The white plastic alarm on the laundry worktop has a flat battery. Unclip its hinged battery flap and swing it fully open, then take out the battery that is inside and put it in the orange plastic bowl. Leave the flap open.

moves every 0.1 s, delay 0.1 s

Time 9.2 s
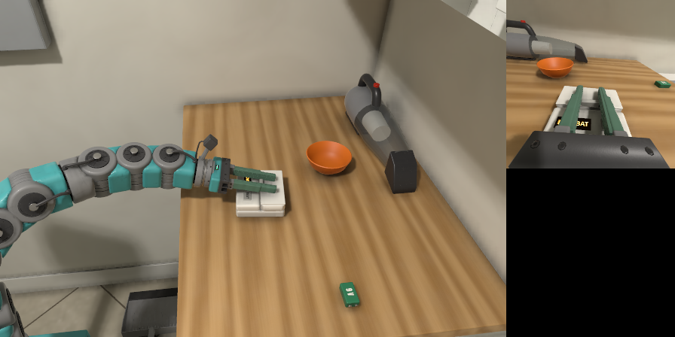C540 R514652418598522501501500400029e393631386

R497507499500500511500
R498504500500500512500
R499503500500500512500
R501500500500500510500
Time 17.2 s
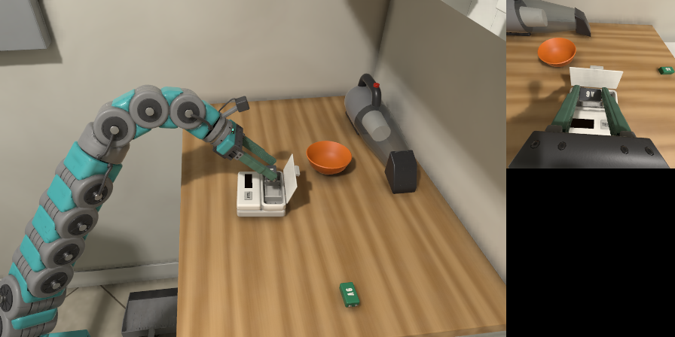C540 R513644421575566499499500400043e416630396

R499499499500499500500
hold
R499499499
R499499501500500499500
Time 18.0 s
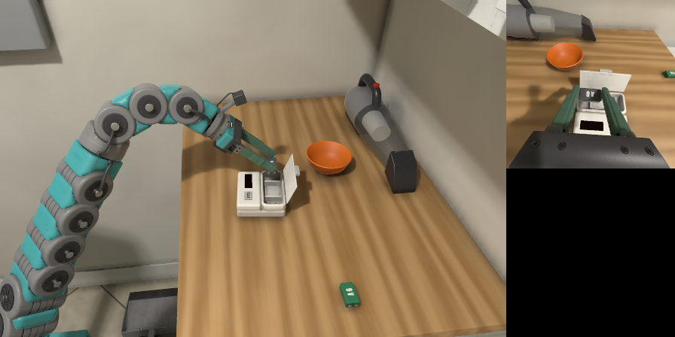C540 R514642428579561501501501400043e415631398

R514487547503496486500
R528493542504496483500
R540500529504495483500
R546508516504495485500
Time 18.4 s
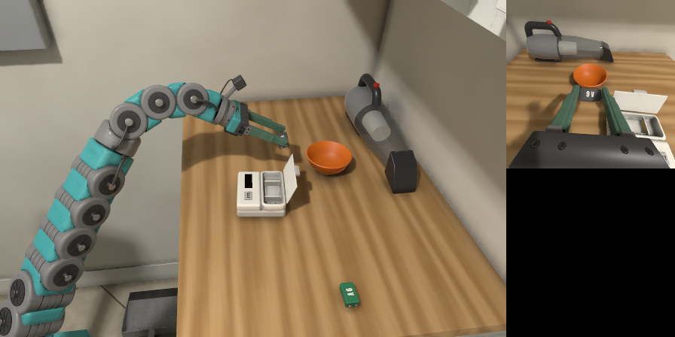C540 R522638448590543508507504400043e417637408

R546513507503496487500
R539512504502496489500
R527507501502497492500
R517505499502498495500
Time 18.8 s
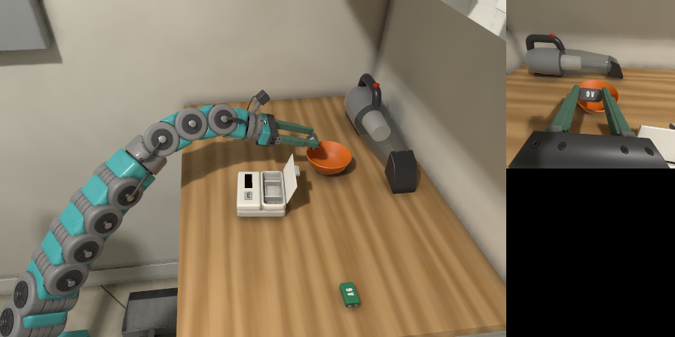C540 R541643451595527514512506401043e427644408

R508502499
R503499499
hold
hold
R503503500501500500500
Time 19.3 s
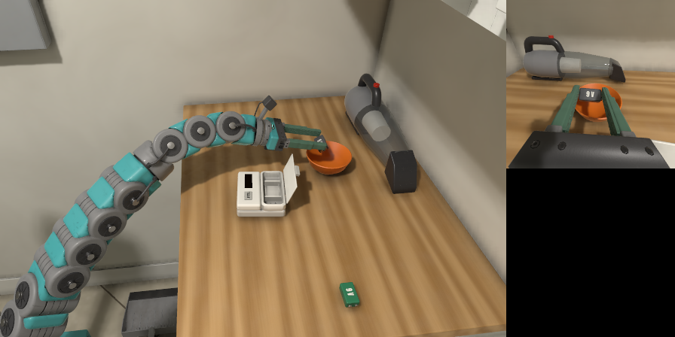C540 R545644451596524515514507401043e430646407

R507508501502500500500
R509511501503500500500
R508510501504499500500
R506508501503499500500
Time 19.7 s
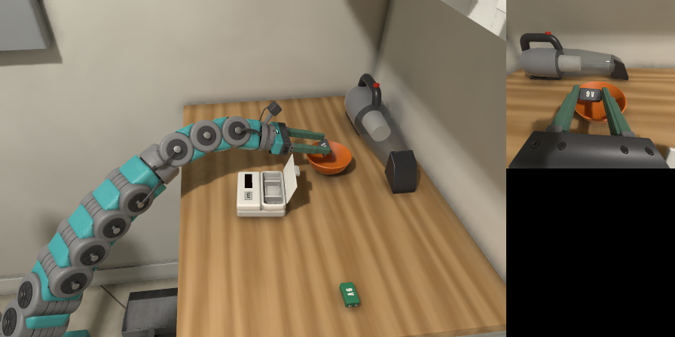C540 R548649452596524516514510401043e432648407

R503506500502500500500
R501505500
R501505499501500500500
hold
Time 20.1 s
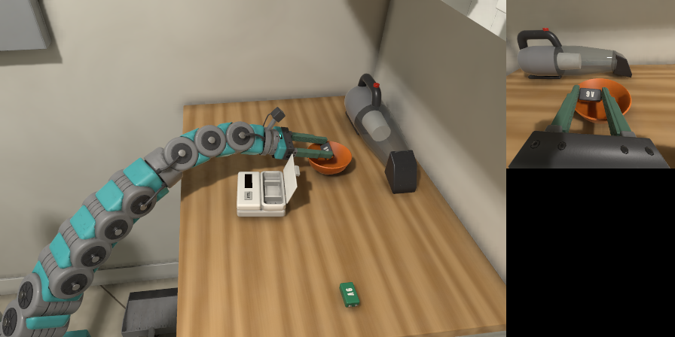C540 R550652453596524517514513402043e433649407

R500501499
hold
hold
R499499499500500500510
R499499499500500500506
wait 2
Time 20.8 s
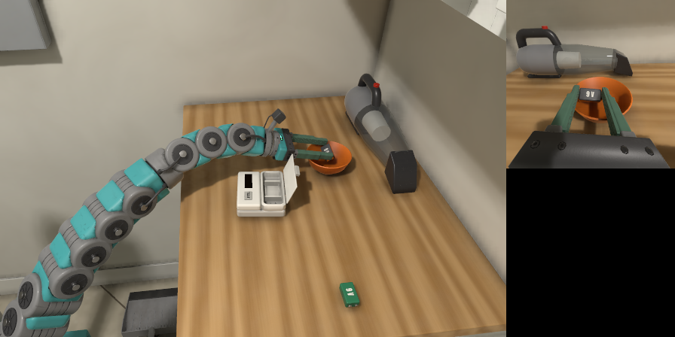C540 R550653453596524517514513402043e434649407

hold
hold
R499498499
R497492498
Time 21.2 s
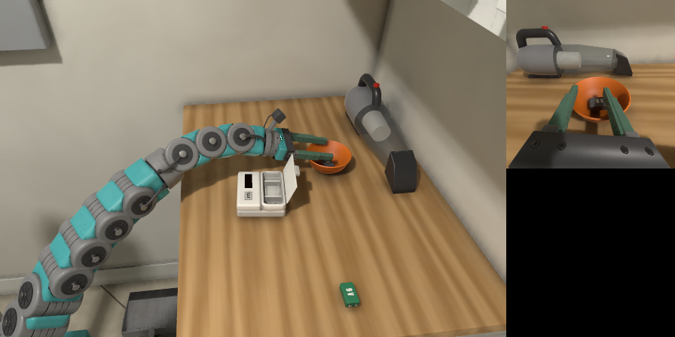C540 R550653453596524517514513402049e434649407

R493483498499500500505
R488473497498499500500
R483467497497498500518
R475465494495498502500
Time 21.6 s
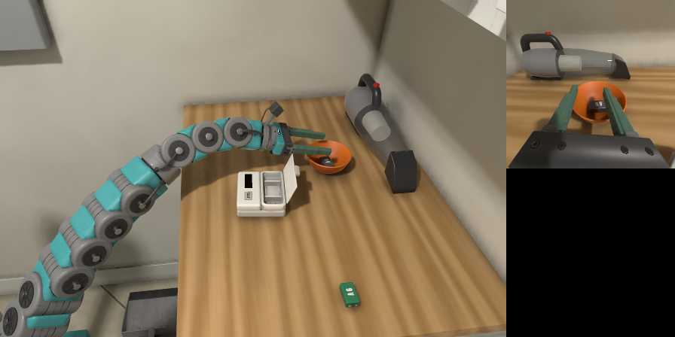C540 R547647453595525517515511402049e432648407

R468465493494497504522e486489505
R468468493494497504500e489493507
R472474494494498504507e497502509
R480482494496499503500e504505508
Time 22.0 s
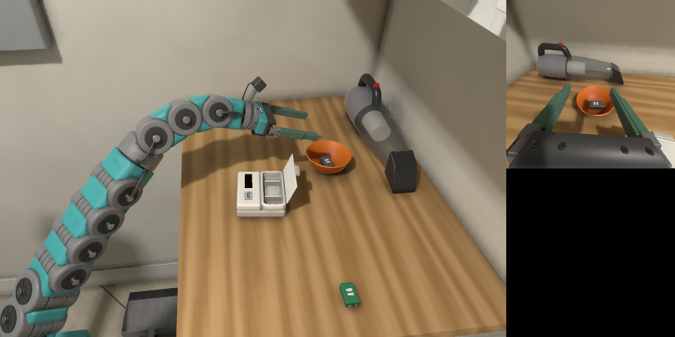C540 R535632450593530520519504402077e426642407

R486491498497499502500e505507505
R493497498e506507504
Re504506504
hold
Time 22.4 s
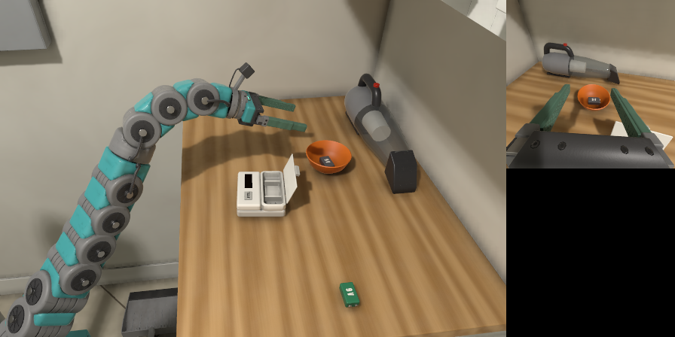C540 R529627449592534520521500402080e427642408

R499499499
hold
hold
hold
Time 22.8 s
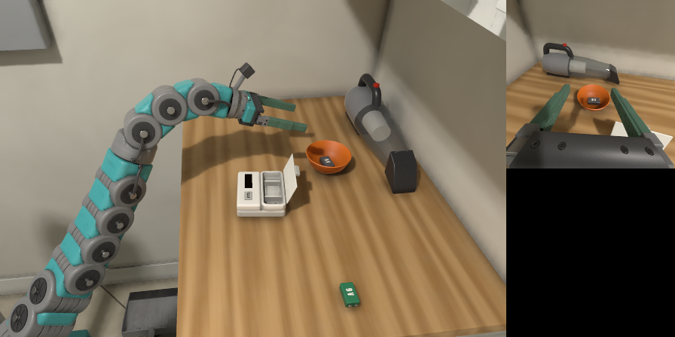C540 R529627449592534520521500402080e428644409

hold
hold
hold
hold
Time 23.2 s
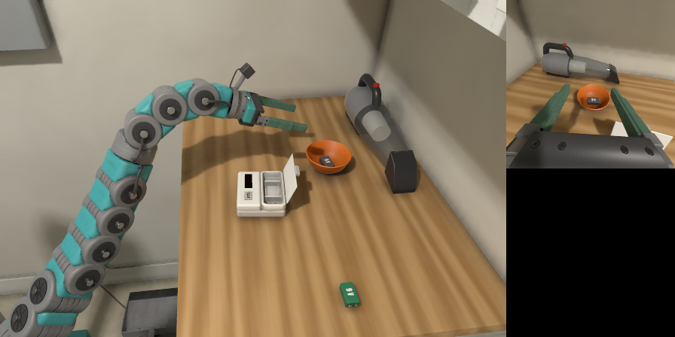C540 R529627449592534519521500402080e428644409

hold
hold
hold
hold
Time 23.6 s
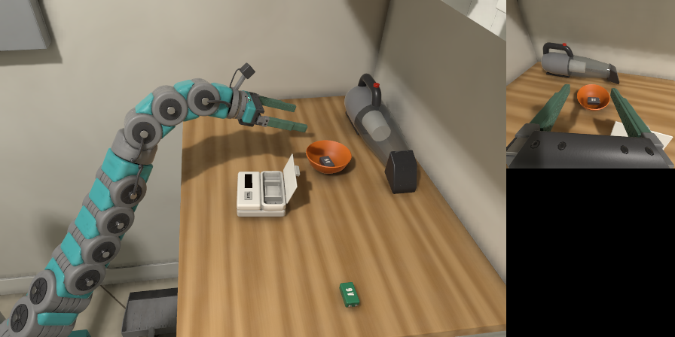C540 R529627449592534519521500402080e428644409

done
